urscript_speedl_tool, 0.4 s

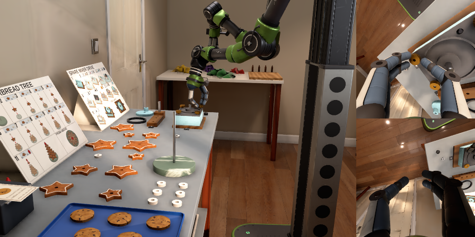R 194 139 1975, -3 100 4, -34 3 -94, 27, tips 0 -23 145, 12 21 146, -12 21 146. L 108 360 1717, 22 96 18, -75 29 -59, 20, tips 0 19 145, 12 -17 146, -12 -19 147. Base. Camera 1302, 0 25 97, 100 -1 0

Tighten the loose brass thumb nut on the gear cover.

speedl(in_tool([0.000, 0.000, 0.000, 0.00, 0.00, 0.00]), a=5) # right
rq_move(200) # right
set_thumb([0.000, 0.000, 0.000]) # right
set_index([0.000, 0.000, 0.000]) # right
set_middle([0.000, 0.000, 0.000]) # right
speedl(in_tool([0.014, -0.007, 0.002, 0.01, -0.66, -2.09]), a=5) # left
rq_move(208) # left
set_thumb([0.000, 0.000, 0.000]) # left
set_index([0.000, -0.001, 0.002]) # left
set_middle([0.000, 0.000, 0.003]) # left
set_base([0.000, 0.000, 0.000])
